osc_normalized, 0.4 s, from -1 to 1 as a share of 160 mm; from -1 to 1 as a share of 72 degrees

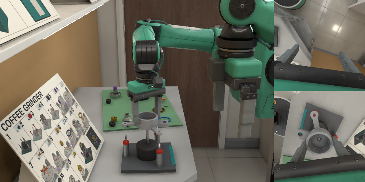R 528 168 1036, 0 -1 -100, 93 38 0, 69. L 430 559 1201, 0 0 -100, 0 100 0, 110. Camera 674 1087 1457, -12 -93 -34, -99 13 -3

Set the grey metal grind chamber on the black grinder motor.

[-0.002, 0.002, -0.064, 0.000, 0.000, 0.000, -0.11, 0.000, 0.000, 0.000, 0.000, 0.000, 0.000, -1.00]
